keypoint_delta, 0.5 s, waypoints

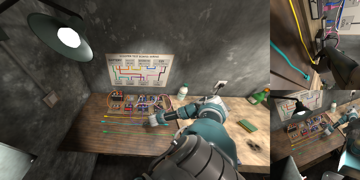R 259 704 423, 71 70 -3, 4 -1 100, 0, tips 14 37 124, 17 57 125, 6 44 70, -10 40 62, -21 39 55. Base. Camera 718, 0 66 75, 100 0 0

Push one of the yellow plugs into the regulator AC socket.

R502463504488507484492507484t505531485i505470483m500500495r500500496l500501497 B500500500
